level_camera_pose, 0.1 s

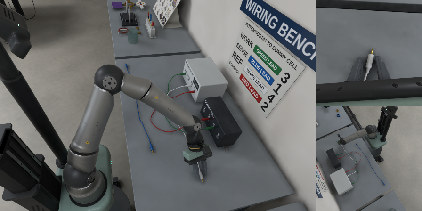R 235 780 321, 26 78 -57, -91 0 -41, 27. Base. Camera 796, 5 74 67, 100 -7 0
R559695330526578443409500459027 B500500500

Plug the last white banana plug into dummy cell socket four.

R559695330526578443409500459001
